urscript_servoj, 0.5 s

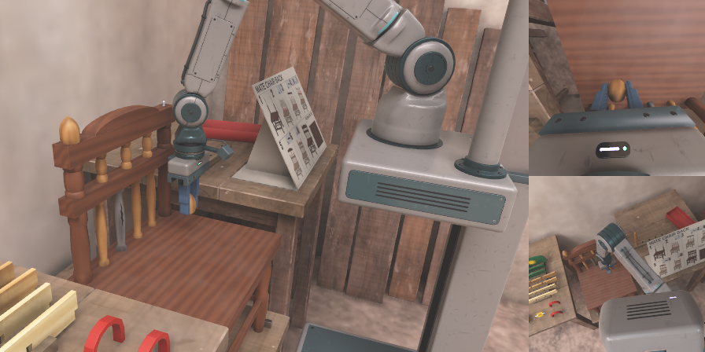R joints -21 52 2 109 -6 19 29, 494 183 809, 0 0 -100, 2 100 0, 30. Torso joints 600. Base. Camera 109 996 1255, 24 -90 -38, -96 -29 8
servoj([-0.3703, 0.9117, 0.0374, 1.9078, -0.1076, 0.3241, 0.5135])
rq_move(185)
set_torso([0.600])
set_base([0.000, 0.000, 0.0000])

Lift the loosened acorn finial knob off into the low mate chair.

servoj([-0.3879, 1.0932, 0.0182, 1.8221, -0.1028, 0.2267, 0.5227])
rq_move(208)
set_base([0.000, 0.000, -0.0002])
